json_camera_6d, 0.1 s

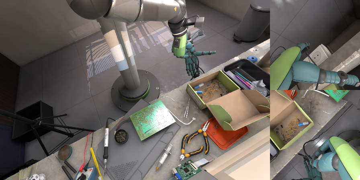R 279 -173 592, 81 10 58, -36 87 34, 0, tips 16 43 124, 17 52 126, 7 45 63, -10 43 56, -22 42 51. L 401 -134 725, 36 78 -51, -23 -45 -86, 96, tips 86 14 98, 25 -138 103, 4 -154 101, -22 -132 110, -46 -109 96. Camera 1150, -18 -51 -84
{"right": {"position": [0.279, -0.173, 0.592], "rotation": [0.465, 0.483, -0.742, -0.355, 0.869, 0.343], "gripper": 0.000, "thumb": [0.016, 0.043, 0.124], "index": [0.017, 0.052, 0.126], "middle": [0.007, 0.045, 0.063], "ring": [-0.010, 0.043, 0.056], "little": [-0.022, 0.042, 0.051]}, "left": {"position": [0.401, -0.134, 0.725], "rotation": [0.906, -0.423, -0.020, -0.231, -0.454, -0.861], "gripper": 0.096, "thumb": [0.086, 0.014, 0.098], "index": [0.025, -0.138, 0.103], "middle": [0.004, -0.154, 0.101], "ring": [-0.022, -0.132, 0.110], "little": [-0.046, -0.109, 0.096]}}

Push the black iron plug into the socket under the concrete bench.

{"right": {"position": [0.303, -0.196, 0.574], "rotation": [0.465, 0.483, -0.742, -0.354, 0.870, 0.344], "gripper": 0.000, "thumb": [0.019, 0.073, 0.109], "index": [0.023, 0.020, 0.108], "middle": [0.007, 0.045, 0.063], "ring": [-0.011, 0.042, 0.056], "little": [-0.022, 0.042, 0.051]}, "left": {"position": [0.394, -0.140, 0.723], "rotation": [0.908, -0.409, -0.091, -0.287, -0.450, -0.846], "gripper": 0.096, "thumb": [0.087, 0.014, 0.098], "index": [0.024, -0.138, 0.103], "middle": [0.004, -0.154, 0.101], "ring": [-0.021, -0.131, 0.110], "little": [-0.046, -0.110, 0.096]}}
